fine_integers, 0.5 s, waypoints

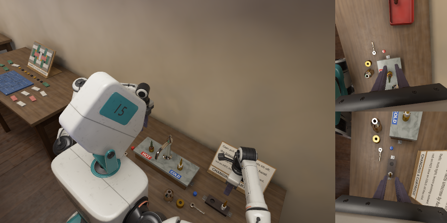R 441 -366 1023, 0 0 -100, 100 7 0, 28. L 451 190 1043, 0 1 -100, 100 7 0, 28. Base. Camera -149 -398 1886, 62 44 -65, 63 -77 7
44094,-36576,102258,-21422,-22968,-88,2792,45056,18960,104315,-21441,-22920,-122,2792,0,0,0

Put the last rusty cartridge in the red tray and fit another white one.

44024,-38480,95891,-21444,-22996,-34,2792,43682,10912,102240,-21469,-22941,-13,2792,-7,0,0
